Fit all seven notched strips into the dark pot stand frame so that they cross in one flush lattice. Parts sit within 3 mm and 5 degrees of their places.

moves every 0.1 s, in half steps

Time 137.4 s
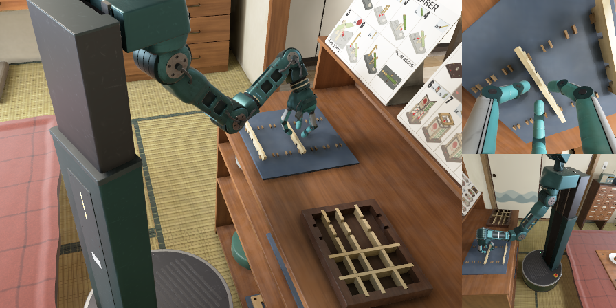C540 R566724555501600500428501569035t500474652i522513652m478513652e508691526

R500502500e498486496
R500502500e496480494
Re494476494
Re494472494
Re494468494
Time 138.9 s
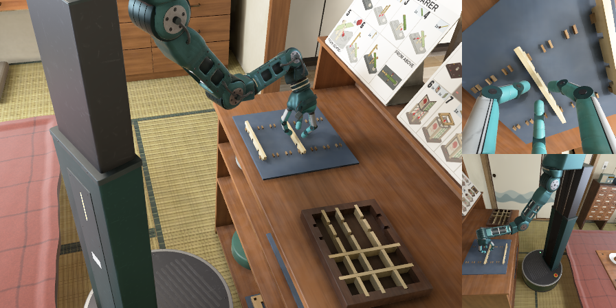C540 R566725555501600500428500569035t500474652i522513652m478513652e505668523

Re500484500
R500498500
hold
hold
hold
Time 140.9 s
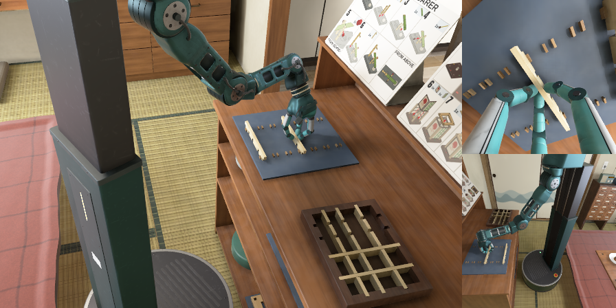C540 R567730556500600500428500569009t500490652i516510653m492505653e506665523

Rt500505500
Rt500504500
Rt500501500i498499499m501499500
Rt500508495i486492493m512493493
Rt500516489i476486485m523487484
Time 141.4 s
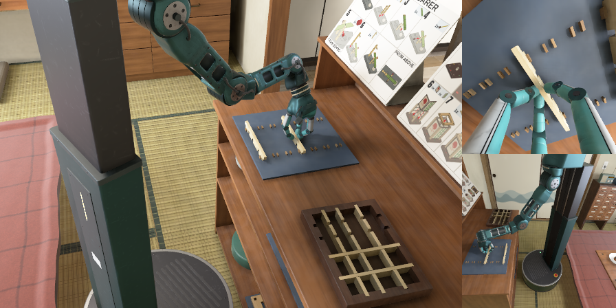C540 R567730556500600500428500569005t500493652i515509652m493504652e506665523

Rt500522484i469482478m529483476
Ri471483478m527484477
Rt500521486i471483479
hold
hold
R500482500
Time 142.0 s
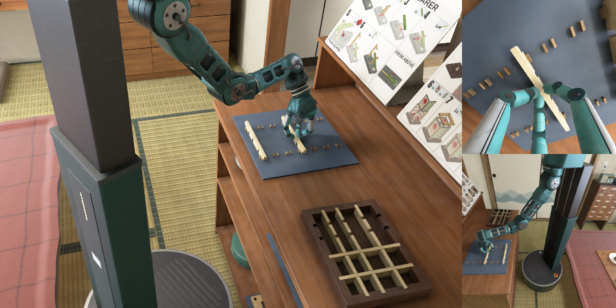C540 R567729556500600500428500569003t500494651i514508652m494503651e506665523

R502462498502502500500
R506448494506512498500
R514444484514524496500
R526446468528544494500
R535452453542562489500
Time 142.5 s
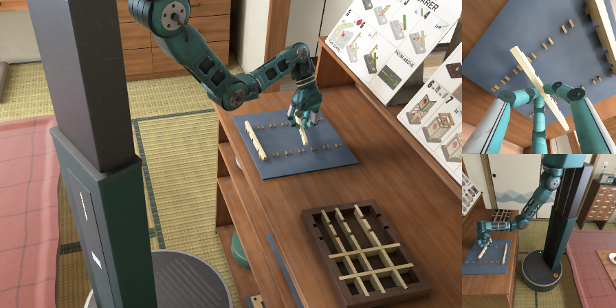C540 R571716552506599514445491583003t500494651i514508652m494503651e506667519

R539456445548572487500
R537456441550574485500
R535458442548574487500
R533462442548574487500
R531470442548574489500
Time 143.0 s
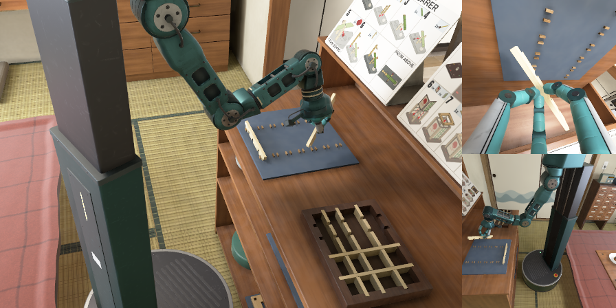C540 R581705537538583541502455589003t500494651i514508652m494503651e504672505

R529478440546574491500
R525488440546576495500
R523496442544578499500
R521504442542578503500
R521508442540578507500
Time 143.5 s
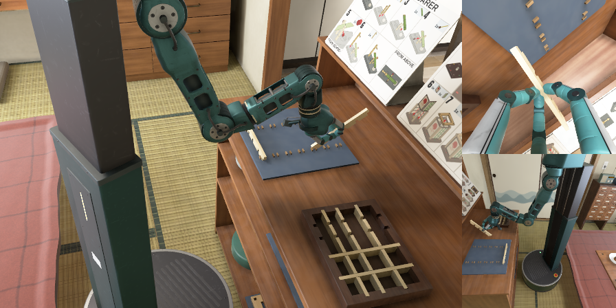C540 R588703522567566534550426545003t500494651i514508652m494503651e499676496

R521514442538580511500
R519516442536580515500
R519516442536580519500
R515518442536578521500
R515518444534578524500
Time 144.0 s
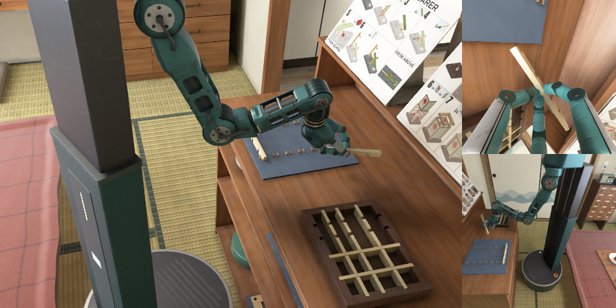C540 R592707508571569509570430483003t500494651i514508652m494503651e501675492

R513518442534578524500
R511516442534578526500
R511516442534580526500
R509514442534578526500
R509514442534578526500
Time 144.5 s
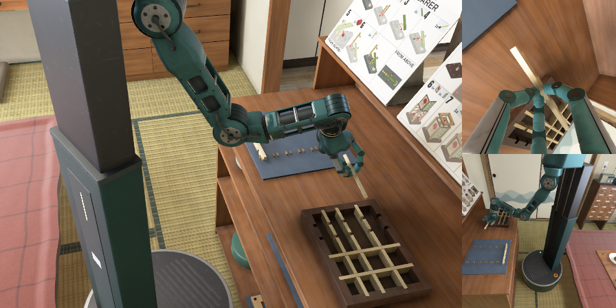C540 R595712491549586487542464417003t500494651i514508652m494503651e509672487

R507514442534578528500
R505514442534578528500
R505514442534578526500
R505512442532578526500
R503510442532578526500
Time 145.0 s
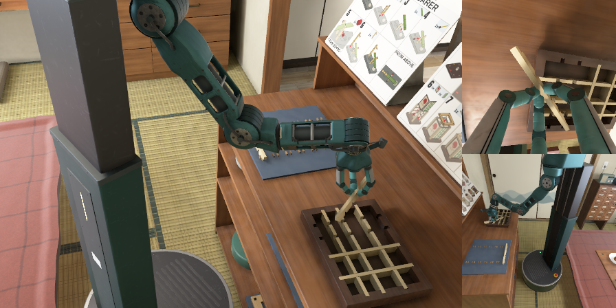C540 R596716476518598492480496402003t500494651i514508652m494503651e517666478

R501510442534578526500
R501512444534576526500
R499512450532572524500
R500516466520550516500
R498518482510526508500
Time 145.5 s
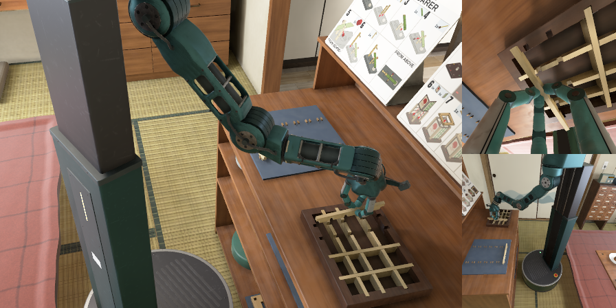C540 R595720464499599513430509430003t500494651i514508652m494503651e521661468

R500512496
R500506500500502500500
hold
hold
hold
R500504500
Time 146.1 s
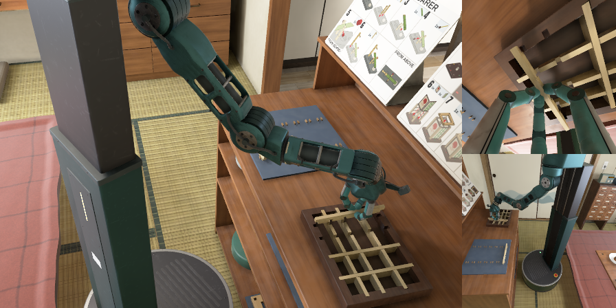C540 R595721464499599514428509431003t500494651i514508652m494503651e521660467

R500508500498500500500
R500510500
R500508500
R498506500
R498504498
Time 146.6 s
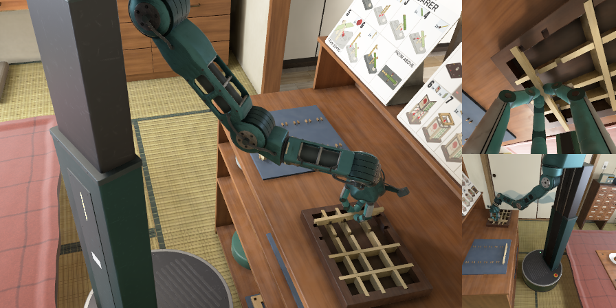C540 R595723464499599513428509431003t500494651i514508652m494503651e522660468

R496506498498500502500
R498508500
R500510502498500504500
R502510500498500506500
R500510500
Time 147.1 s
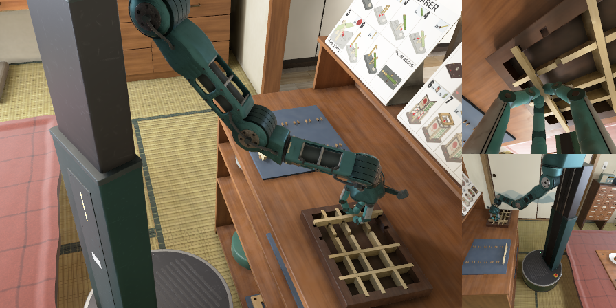C540 R595725464496599512428506431003t500494651i514508652m494503651e523659468

R500510500500500502500
R500510500
R500506498
R500502496
R502500494
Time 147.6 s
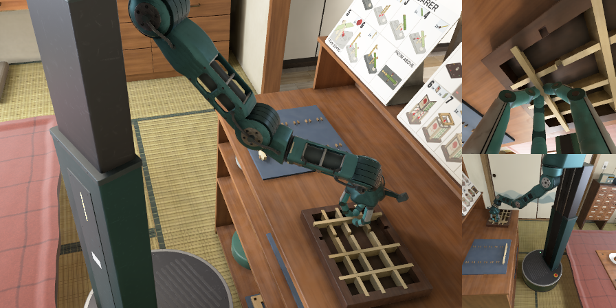C540 R595727464495599512428505431003t500494651i514508652m494503651e524658467

R502502494498500500500
R502504496494500498500
R500506498488500496500
R500508500484500494500
R500512502482500494500
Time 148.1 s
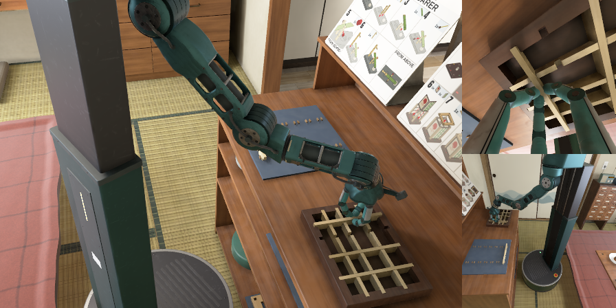C540 R595728464497600505428502431003t500494651i514508652m494503651e522660469

R500512502484500496500
R500510502488500498500
R500506500
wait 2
R500500498t500514492i480488488m518489487
R500498498t500503499i495497498m505497498
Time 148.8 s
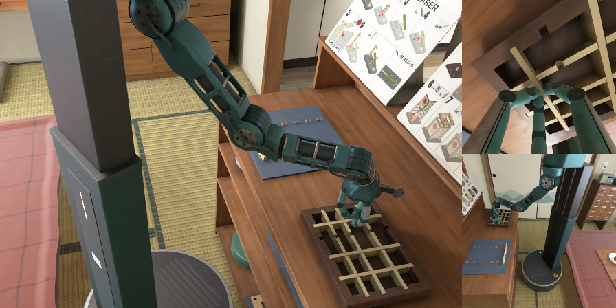C540 R595730464499600497428497431003t500494651i514508652m494503651e520663472

Rt500499500i501500500m499500500
Rt500499500m499501500
R500498498t500499499i501501499m499501499
R500494498t500498499i501501499m498501499
R500480500t500491500i506503500m492505500
